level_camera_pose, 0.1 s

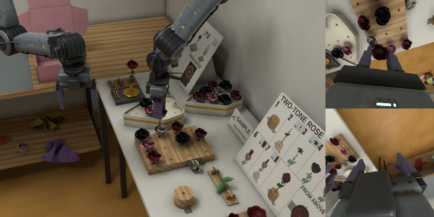R -270 787 1164, 0 100 0, -100 0 -7, 94. L -3 878 1250, 1 100 -1, -20 -1 -98, 43. Base. Camera 1048, 0 57 82, 100 -1 0
R433697541500600500400500493094 L499719563501600499480499402043 B500500500

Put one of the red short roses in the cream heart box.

L493719573501600500494500400034
